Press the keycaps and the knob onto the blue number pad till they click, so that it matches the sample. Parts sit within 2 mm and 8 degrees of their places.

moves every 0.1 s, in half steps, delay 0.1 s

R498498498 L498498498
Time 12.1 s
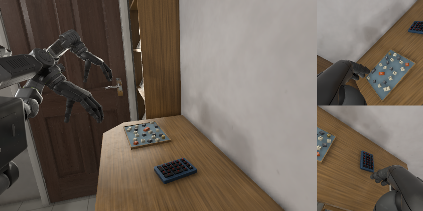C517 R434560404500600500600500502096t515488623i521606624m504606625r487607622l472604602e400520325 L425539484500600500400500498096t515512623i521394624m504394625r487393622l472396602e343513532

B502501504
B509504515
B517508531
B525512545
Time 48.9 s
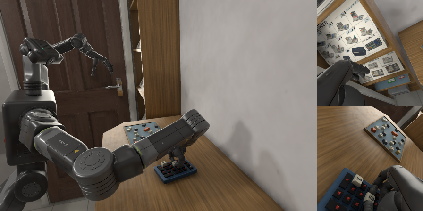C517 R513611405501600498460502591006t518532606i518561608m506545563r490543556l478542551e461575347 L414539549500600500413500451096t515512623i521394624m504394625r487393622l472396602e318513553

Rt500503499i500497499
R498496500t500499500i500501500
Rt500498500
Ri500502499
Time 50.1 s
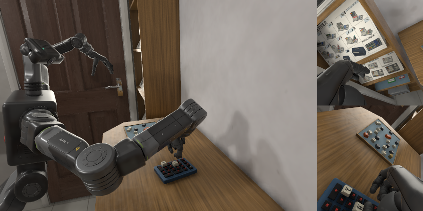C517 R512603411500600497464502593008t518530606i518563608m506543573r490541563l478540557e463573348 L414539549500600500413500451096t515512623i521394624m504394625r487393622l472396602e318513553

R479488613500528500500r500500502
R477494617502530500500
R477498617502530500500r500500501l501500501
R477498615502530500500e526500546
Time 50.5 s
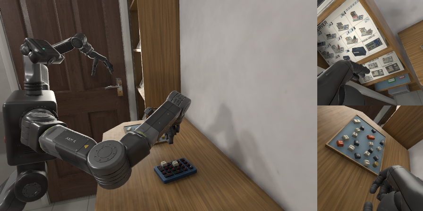C517 R507601438499600498487502599008t518530606i518563608m506544574r490541566l478540558e468575357 L414539549500600500413500451096t515512623i521394624m504394625r487393622l472396602e318513553

R477498615502530500500
R477500615502530498500l500499501
R477514615502530498500
R478528605502528498500
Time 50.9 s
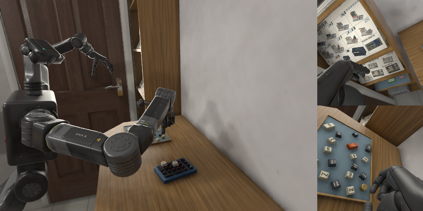C517 R502602463500600499510501600008t518530606i518563608m506544574r490540566l479539560e475575371 L414539549500600500413500451096t515512623i521394624m504394625r487393622l472396602e318513553

R483536578502522500500
R489534551502514500500
R494526521
R498516504502502498500
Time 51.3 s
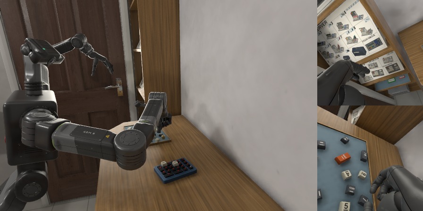C517 R499609476499600500521501598008t518530606i518563608m506544574r490540566l479539560e477578379 L414539549500600500413500451096t515512623i521394624m504394625r487393622l472396602e318514553

R500510498
hold
hold
hold
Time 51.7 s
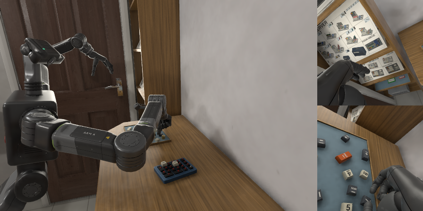C517 R499611476500600500521500598008t518530606i518563608m506544574r490540566l479539560e476579378 L414539549500600500413500451096t515512623i521394624m504394625r487393622l472396602e318514553

hold
hold
R500498496
hold
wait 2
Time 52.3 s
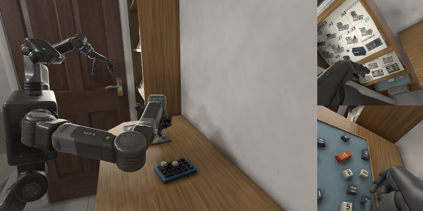C517 R500611475500600500521500598008t518530606i518563608m506544574r490540566l479539560e476579378 L414539549500600500413500451096t515512623i521394624m504394625r487393622l472396602e318514553

R498508498
R498516498e498500496
R498516498
R500508498
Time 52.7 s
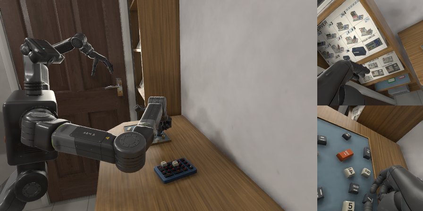C517 R499613475500600500521500598008t518530606i518563608m506544574r490540566l479539560e476579378 L414539549500600500413500451096t515512623i521394624m504394625r487393622l472396602e318513553

hold
hold
hold
Rt499505500i500495500
hold
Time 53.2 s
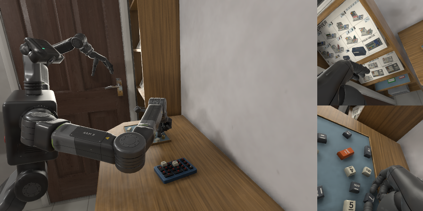C517 R500614475500600500521500598007t518531607i518563608m506544574r490540566l479539560e476579378 L414539549500600500413500451096t515512623i521394624m504394625r487393622l472396602e318513553

Ri501494500
Rt501500499i501497498
Rt501504497i501494496m500500498r500500498l500500498
Rt502509495i502491494m500500497r500500497l501500497
